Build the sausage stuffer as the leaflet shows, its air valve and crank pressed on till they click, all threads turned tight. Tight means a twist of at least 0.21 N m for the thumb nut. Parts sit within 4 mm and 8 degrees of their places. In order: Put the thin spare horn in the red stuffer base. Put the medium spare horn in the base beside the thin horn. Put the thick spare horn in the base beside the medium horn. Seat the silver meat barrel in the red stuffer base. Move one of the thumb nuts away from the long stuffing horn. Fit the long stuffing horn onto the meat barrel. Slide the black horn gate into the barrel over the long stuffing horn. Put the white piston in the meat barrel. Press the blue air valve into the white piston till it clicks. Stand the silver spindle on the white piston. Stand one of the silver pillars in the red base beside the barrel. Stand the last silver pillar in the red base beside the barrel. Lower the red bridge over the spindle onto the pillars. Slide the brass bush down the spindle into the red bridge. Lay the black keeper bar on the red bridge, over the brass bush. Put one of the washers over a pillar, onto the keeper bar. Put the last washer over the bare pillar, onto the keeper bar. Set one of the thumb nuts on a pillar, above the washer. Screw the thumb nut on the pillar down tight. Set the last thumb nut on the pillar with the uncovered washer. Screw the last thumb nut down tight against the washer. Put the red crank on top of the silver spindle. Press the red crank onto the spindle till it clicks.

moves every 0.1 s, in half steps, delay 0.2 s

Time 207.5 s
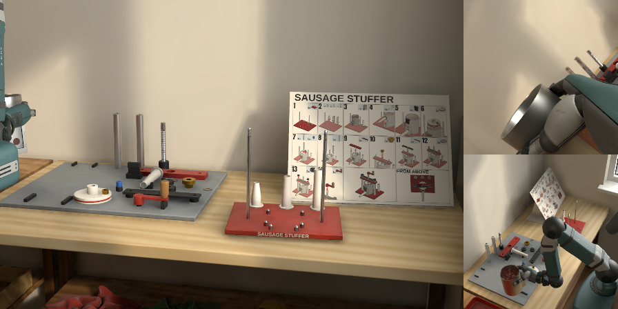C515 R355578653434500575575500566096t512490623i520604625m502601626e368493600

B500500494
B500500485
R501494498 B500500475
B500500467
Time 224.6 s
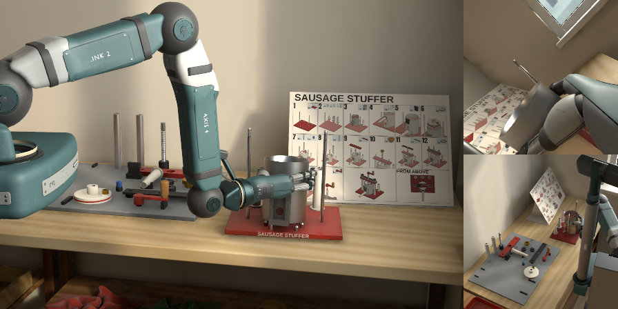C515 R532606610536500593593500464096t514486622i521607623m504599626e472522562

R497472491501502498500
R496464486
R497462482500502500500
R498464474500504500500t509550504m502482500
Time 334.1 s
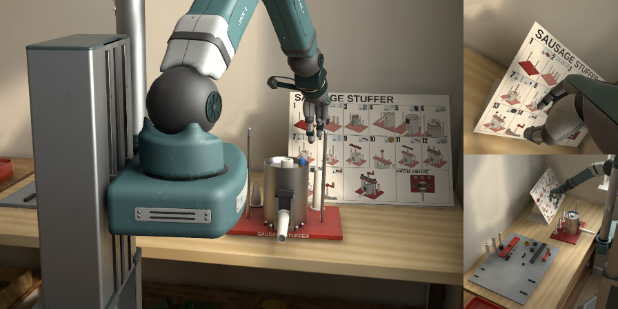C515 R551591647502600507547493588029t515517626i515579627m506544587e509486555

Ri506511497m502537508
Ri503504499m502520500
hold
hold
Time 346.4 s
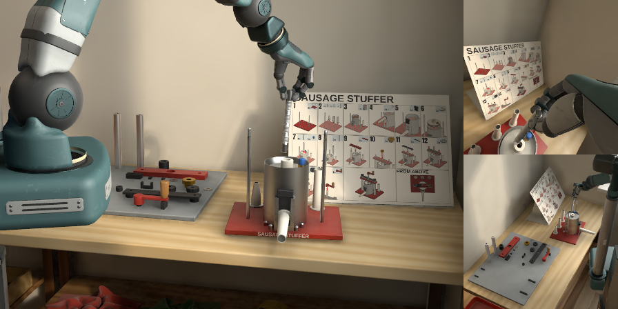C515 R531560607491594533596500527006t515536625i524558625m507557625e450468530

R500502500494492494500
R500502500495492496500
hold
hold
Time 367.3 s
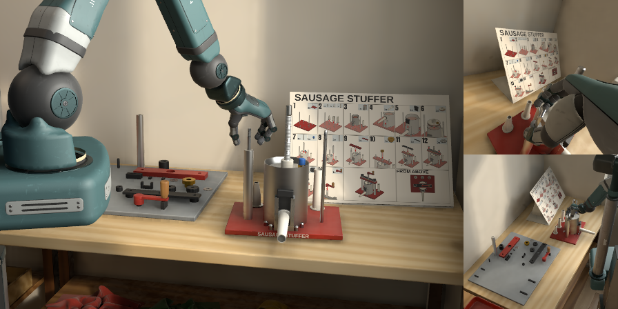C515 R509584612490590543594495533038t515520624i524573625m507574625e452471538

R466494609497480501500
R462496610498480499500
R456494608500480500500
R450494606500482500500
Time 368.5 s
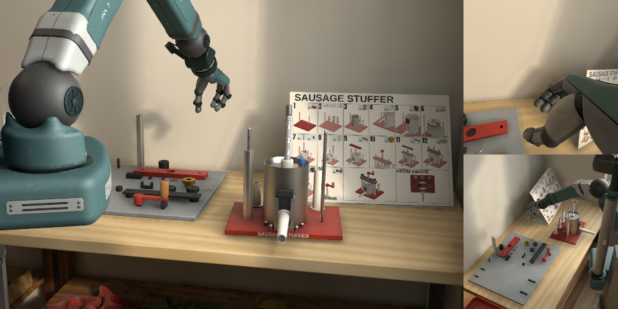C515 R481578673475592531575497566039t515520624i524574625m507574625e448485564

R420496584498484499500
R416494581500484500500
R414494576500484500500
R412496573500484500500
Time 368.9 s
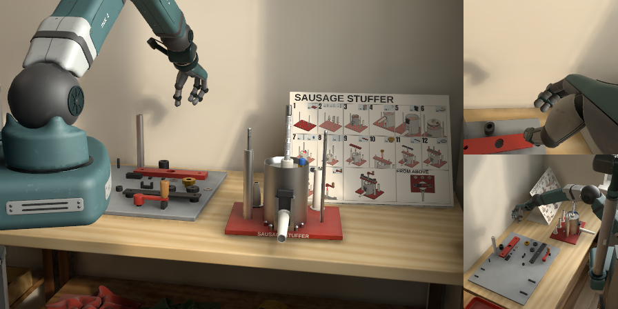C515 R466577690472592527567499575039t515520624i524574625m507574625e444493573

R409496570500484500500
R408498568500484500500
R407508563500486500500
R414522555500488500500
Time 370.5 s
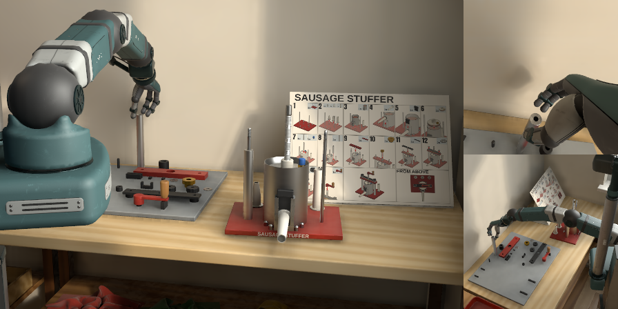C515 R432593715467593519551500586039t515520624i524574625m507574625e432527592

hold
hold
Rt500505500i500496500m500496500
hold
Rt500505500
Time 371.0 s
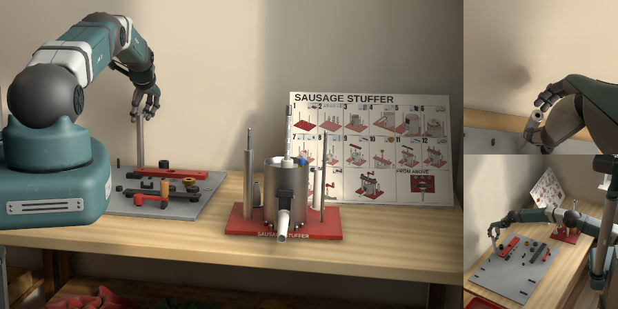C515 R432594715467593519551500586039t515520624i524574625m507574625e432528592

Rt500504500i500496500m500496500
Rt500504500
Ri500496500m500496500
Rt500504500i500496500m500496500
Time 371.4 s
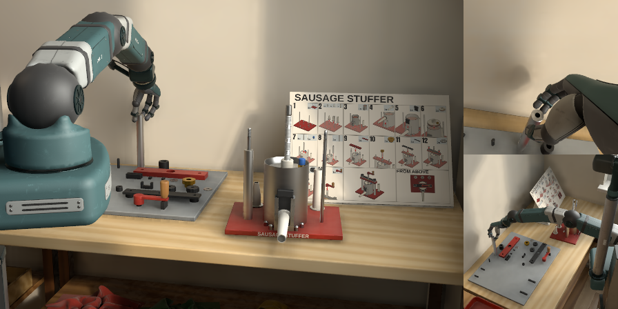C515 R432594715467593519551500586028t515526624i524569625m507569625e432528592

Rm500496500
Rt500504500i500496500m500496500
Rt500504500i500496500m500496500
Rm500496500
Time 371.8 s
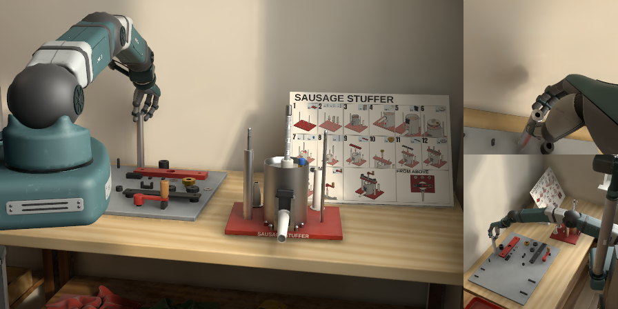C515 R432594715467593519551500586020t515529624i524565625m507565625e432528592

Rt500499500i500496500m500501500
Ri500496500
Rt500504499i499500500m500498500
Rt501511497i499499499m499495499
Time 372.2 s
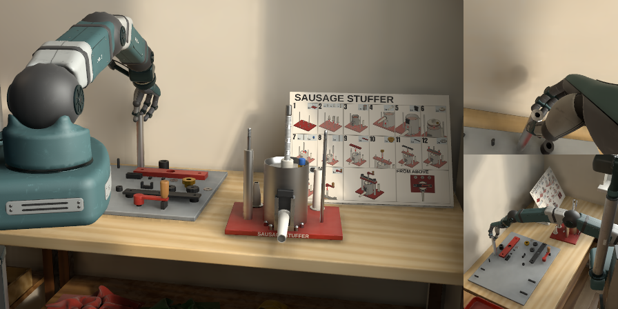C515 R432594715467593519551500586017t515530625i524561625m507563625e432528592

Rt501512497i499499499
Rt500508498
Rt500509498i499496499m500495498
Rt500510498i499495499m500494498
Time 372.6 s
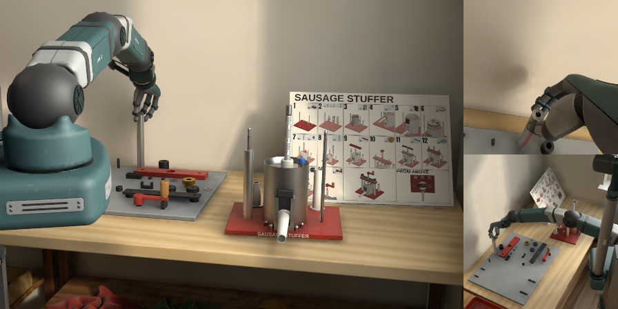C515 R433594715467593519551500586014t516532624i524561625m506563625e432528592

Rt500511497
hold
R500496500
R500490500
R500476500
R501462498
R508450496
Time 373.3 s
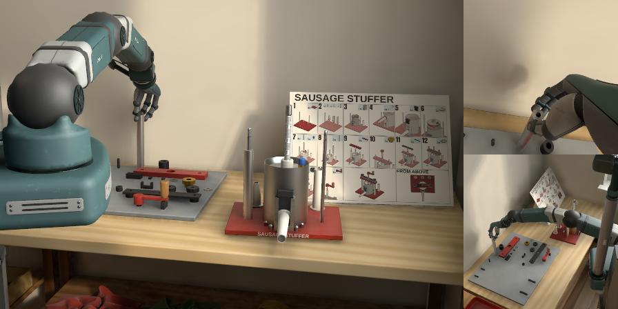C515 R433594715467593519551500586014t515533624i523560625m506563626e432528592

R517442493500502500500t501511496i499495498m500493497
R533436487500504500500t501513496i499494498m500492497
R550436482500506500500t501514495m500491496
R568442475500510500500
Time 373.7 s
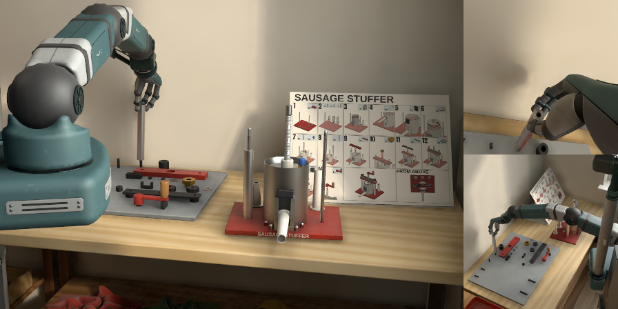C515 R434585715468593519551500586014t515533624i523560625m506563626e432523591

R585450468500512500500
R595458463500514500500i499494498
R600464455500514500500
R603466452500516500500
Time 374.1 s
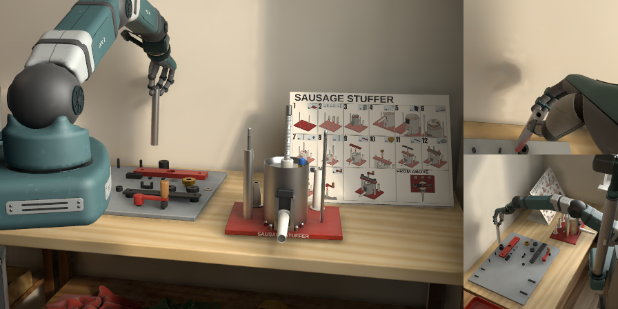C515 R447573710469593522557500582013t515533624i523560625m507562625e437512586

R601466450498516499500
R600466447498516499500
R599466445498516499500
R598468440500516500500
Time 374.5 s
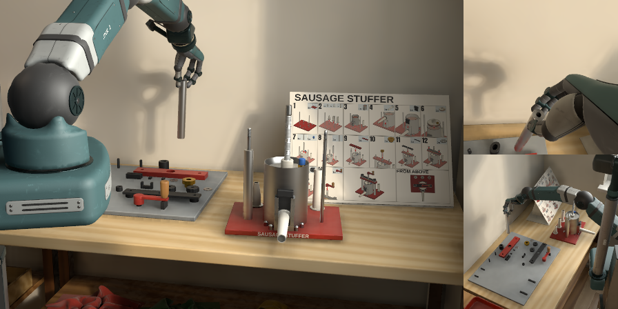C515 R465567702471593525565500576013t515533624i523560625m507562625e444502580

R597466438500516500500
R593466435500516500500
R590466432498516499500
R589466429498516499500
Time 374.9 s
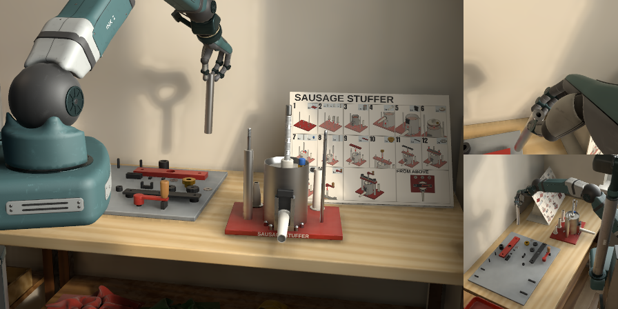C515 R487560689475593528574500567013t515533624i523560625m507562625e450494572

R588466427498516499500
R586466424500518500500
R583466421500518500500
R580464418500516500500
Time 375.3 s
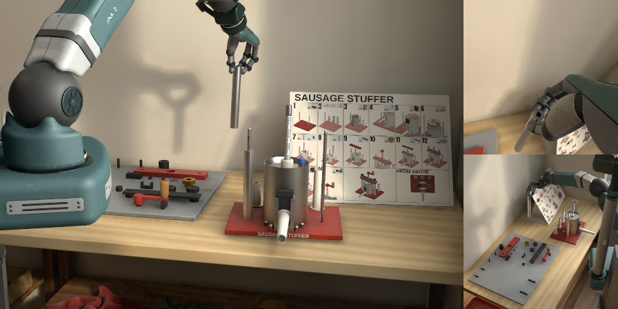C515 R502554677478593530580500560013t515533624i523560625m507562625e454487563

R577464415498516499500
R573466414498518499500
R571466411500518500500
R570464409500518500500
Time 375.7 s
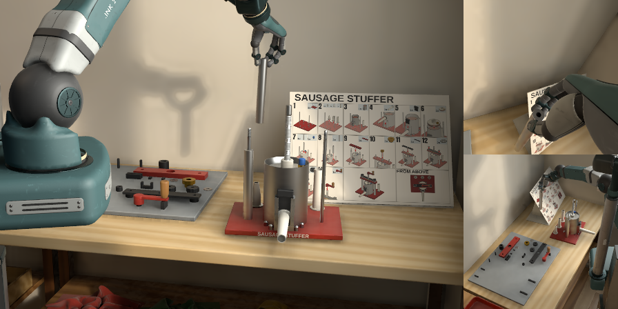C515 R520546659482593533588500548013t515533624i523560625m507562625e457481554

R567462406498518499500
R561462406498518499500
R557464403498518499500
R554466401500518500500
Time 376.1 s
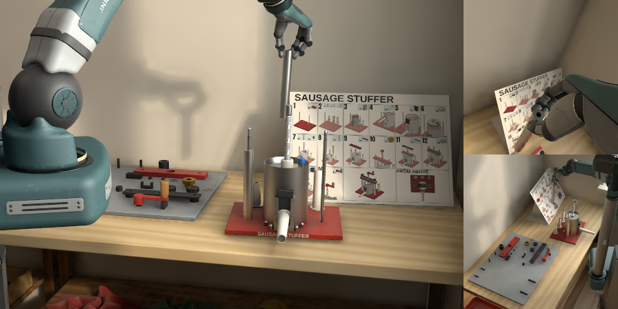C515 R534539641486593535593500537013t515533624i523560625m507562625e457476544

R552470399500518500500
R546482405498516499500
R539494416498514499500t500513496m499491496
R529508434500512500500
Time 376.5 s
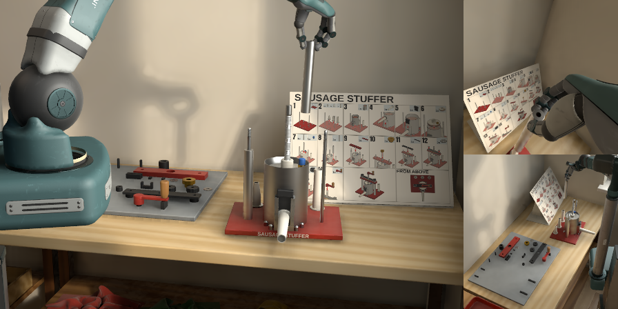C515 R545533622491593537597500524013t515533624i523560625m507562625e456471535

R522514448500510500500
R514518467
R508518481
R504514493500502500500
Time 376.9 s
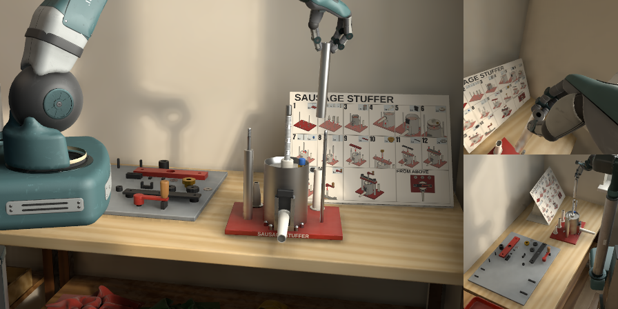C515 R551533608494593537599500516013t515533624i523560625m506562625e455469530

hold
hold
hold
R498500499498498499500
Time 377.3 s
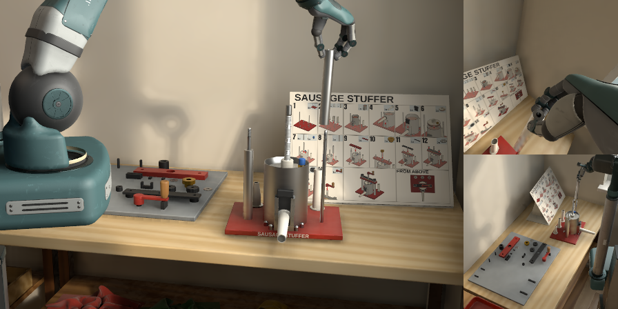C515 R552536606495593537599500514013t515533624i523560625m506562625e455469530

hold
R500502500498496499500
R500504500497496497500
R499504502497494497500
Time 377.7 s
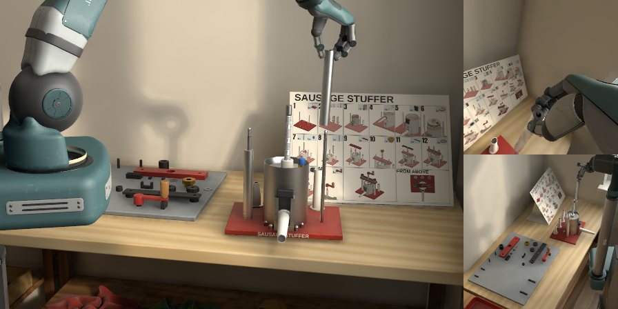C515 R552536606495593536599500515013t515533624i523560625m506562625e455469530

R497504501497496497500
R498502499499496497500
hold
hold
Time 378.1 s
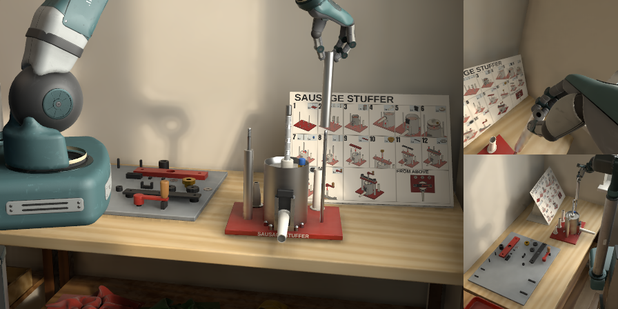C515 R552537606495594534598498518013t515533624i523560625m506562625e456469530

hold
R500500500
R500502500
hold
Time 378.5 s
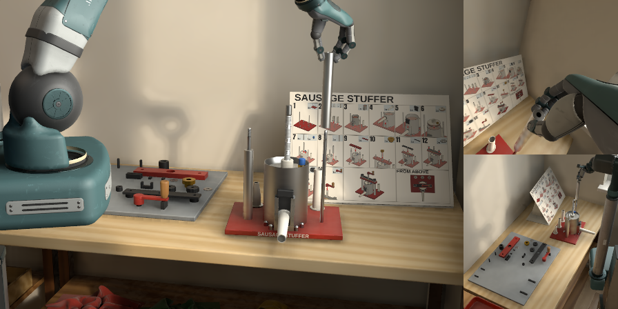C515 R552538606496594534598498519013t515533624i523560625m506562625e456469530

R502502501
R502502501
R500502500
R500502500
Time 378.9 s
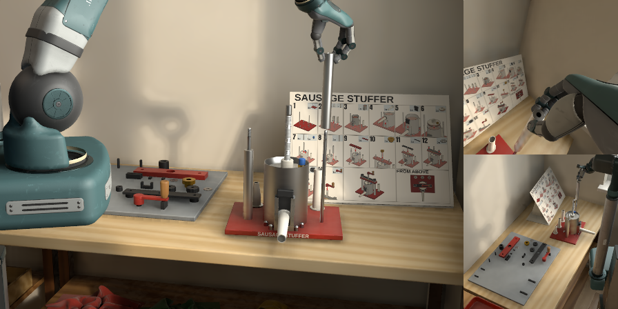C515 R552538606496594534598498519013t515533624i523560625m506562625e456470530

hold
Rt499513496
hold
hold
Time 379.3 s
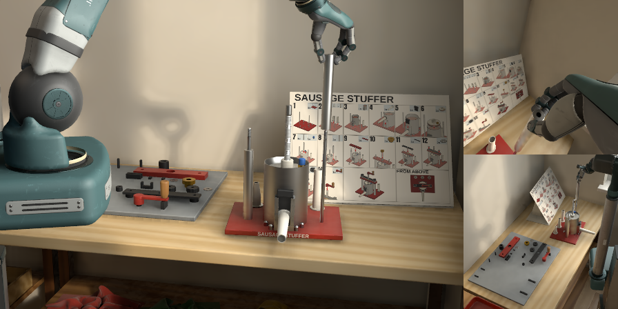C515 R552539606496594534598498519013t515533624i523560625m506562625e456470530

hold
hold
R499498497
hold
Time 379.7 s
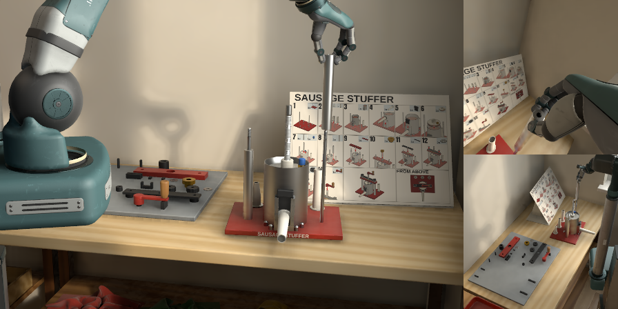C515 R552539606496594534598498519013t514532624i523560625m506562625e456470530

hold
R501500498
hold
hold
hold
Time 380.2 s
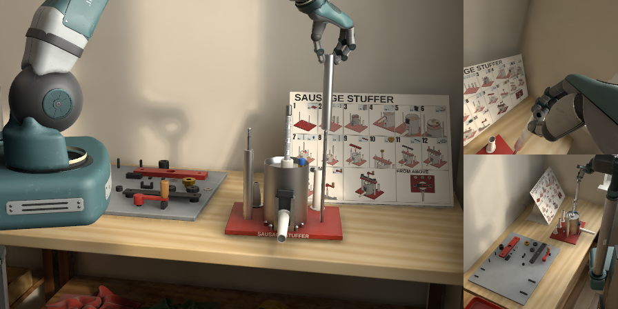C515 R552539606496594534598498519013t514532624i523560625m506562625e456470530

hold
R499498497
hold
R499496497
hold
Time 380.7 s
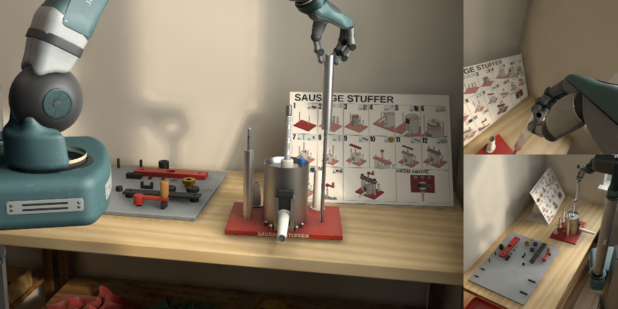C515 R552539606496594534598498519013t514532624i523560625m506562625e456470530

R498498499
hold
hold
hold
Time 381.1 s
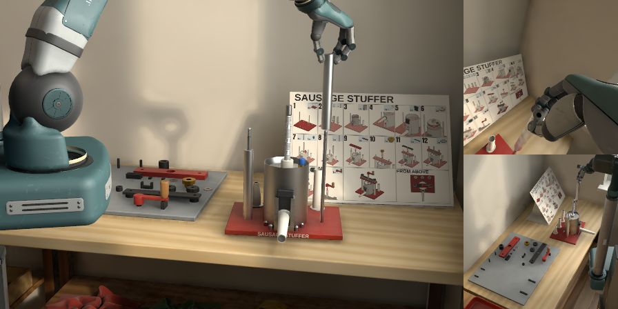C515 R551538605496594534598498519013t514532624i523560625m506562625e456469530

R501504498
R501508498
R500510500
R500510500
hold
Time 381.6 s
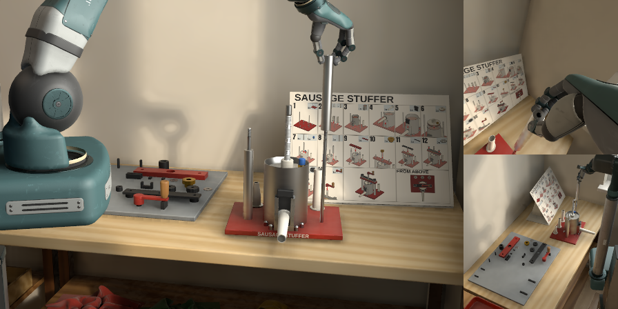C515 R551539605496594534598498519013t514532624i523560625m506562625e456469530

hold
hold
R500520500
R500538500
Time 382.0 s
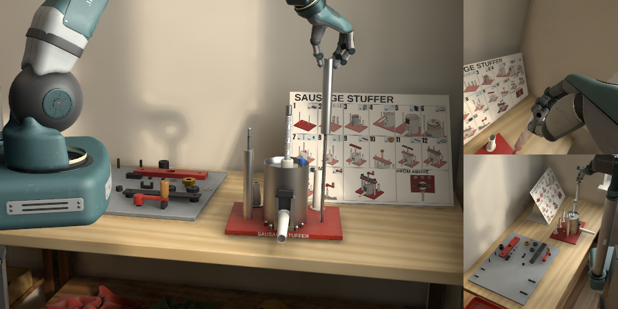C515 R551541605496594534598498519013t514532624i523560625m506562625e456470530

R500532500
R501510498
R499498497500500500500
hold
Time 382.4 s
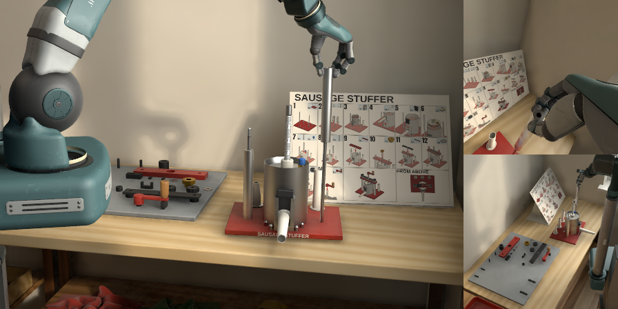C515 R551546605496594534598498519013t514532624i523560625m506562625e457470531

R500502500t501513496m500490495
R499518502
R499538502
R501554503
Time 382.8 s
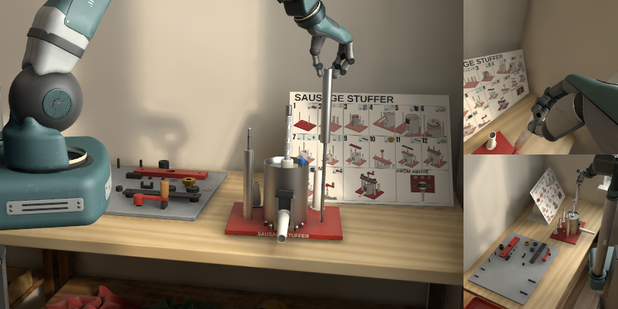C515 R551546605496594534598498519013t514532624i523559625m506562625e457470531

R502562501
R500568500
R498578499
R500580500
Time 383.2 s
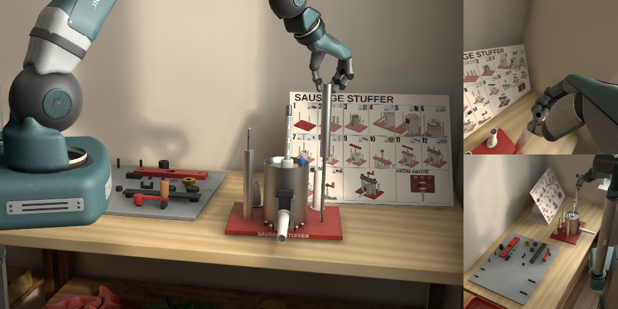C515 R552556606495594534598498519013t515532624i523559625m506561625e460472533

R500584500
R501582498
R499582497
R500578500
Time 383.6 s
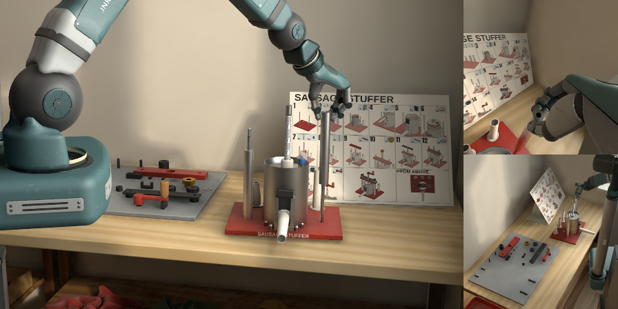C515 R552572606495594534598498519013t515532624i523559625m506562624e466476537

R500572500
R498556499
R499536497
R499516497
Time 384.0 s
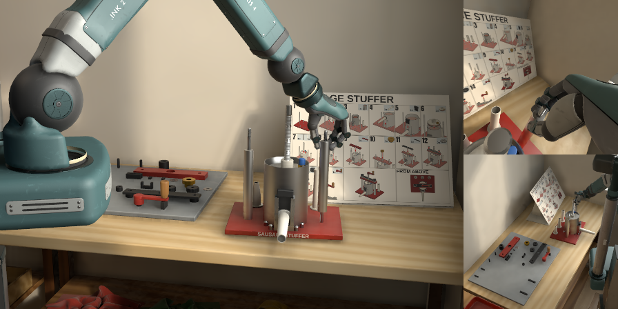C515 R552588606495594534598498519013t515532624i523559625m506562624e472483541

hold
hold
Rt500510497i500496498m499493497
Rt500503499i500499499m500498499
Rt500499500i500501500m500501500
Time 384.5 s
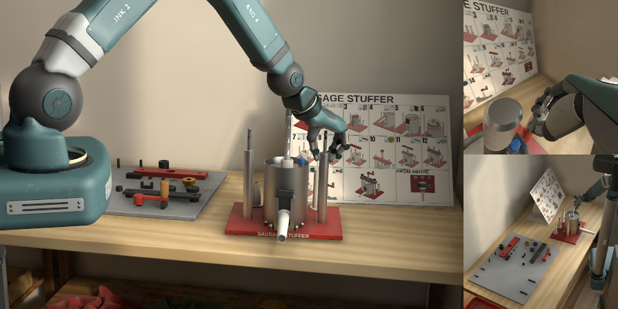C515 R552593606496594534598498519013t515532624i523559625m506562625e474485543

R500500500t500497500i499503500m501503500
Rt500495500i500505500m500504500
Rt500490500i500511500m500510500
Rt500492500m500507500
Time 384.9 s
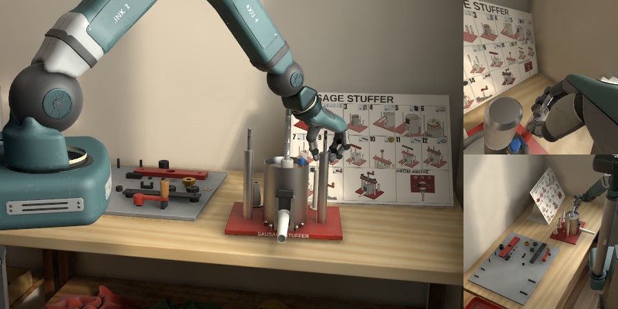C515 R552593606496594534598498519016t515531624i524561625m506563625e474485543

hold
hold
hold
hold
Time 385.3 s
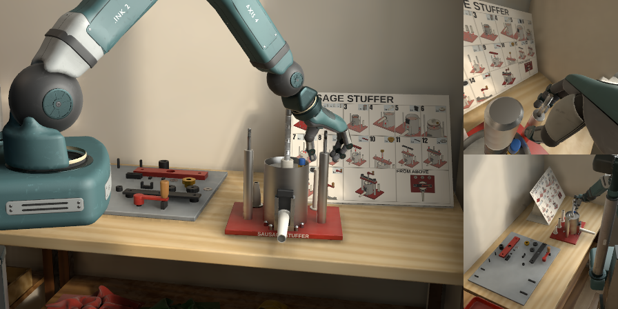C515 R552593606496594534598498519034t515522624i524572625m507572625e474485543

hold
R500476500
R500450500
R498436499
R498442499
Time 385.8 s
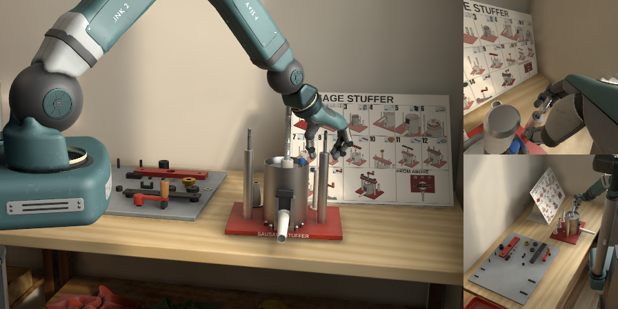C515 R552591606496594534598498519035t515522624i524572625m507572625e474484542

R500462500
hold
hold
hold
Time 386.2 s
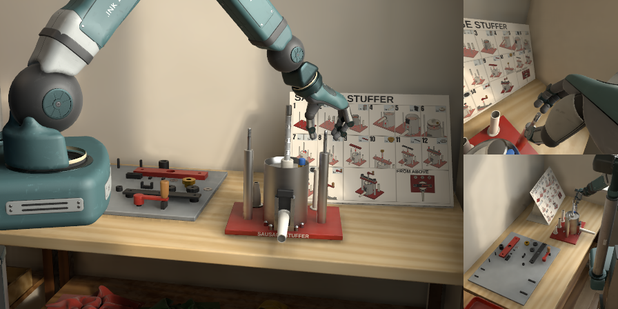C515 R551581606496594534598498519035t515522624i524572625m507572625e469479539

hold
hold
R502502501
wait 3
Ri500500501
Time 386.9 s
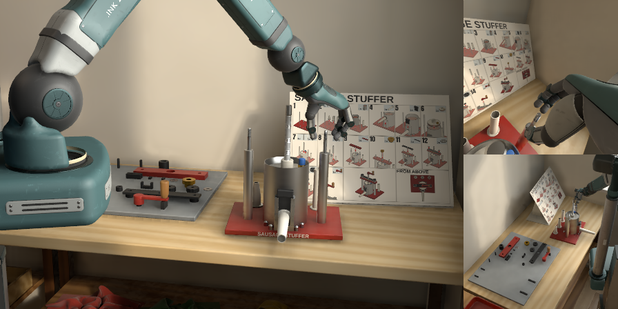C515 R552581606496594534598498519035t515522624i524572625m507572625e469479539

Rt500497501i499505502m499496498
Rt500486502i497516502m499484488
Rt500475501i495526500m499472468
Rt501471498i493526497m500477458
Ri494518496m501489464
Rt500489497m501497484
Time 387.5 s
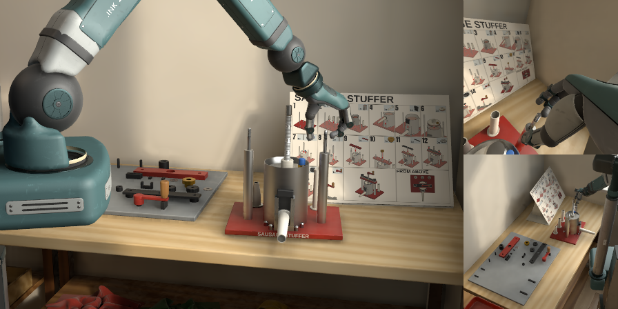C515 R552581606496594534598498519047t515509626i521588627m505555611e469479539

Rm500499494
Ri500501500m500500497
Rt500499500
hold
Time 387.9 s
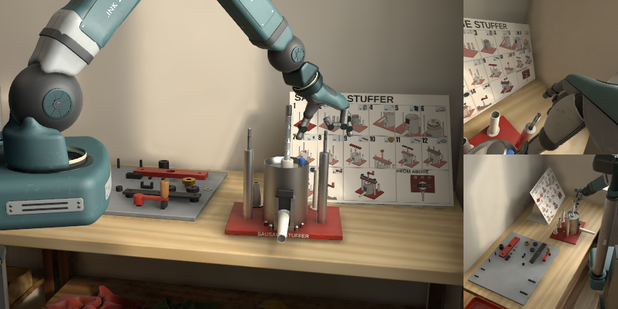C515 R552581606496594534598498519070t515489623i515605623m506543578e469479539

hold
R499472502498498499500t500511502i500494502
R498442506496496499500t500517502i500488502
R493412517497492497500t500515501i500488501
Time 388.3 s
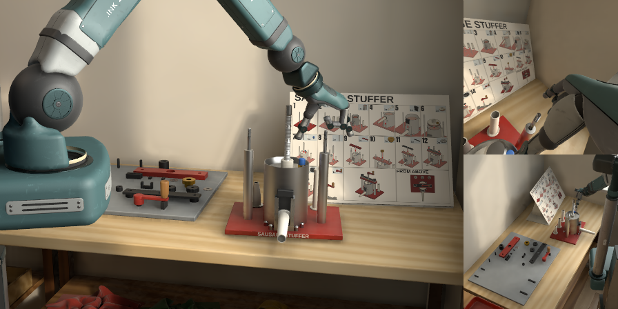C515 R552581606496594534598498519072t515488623i515606624m506543575e469479539

R486402531494486498500t500510500i500489500
R477408556492482498500t500509499i500490499
R467426573492478498500t500505500i500495500
R455450591494474498500t500504500i500495500
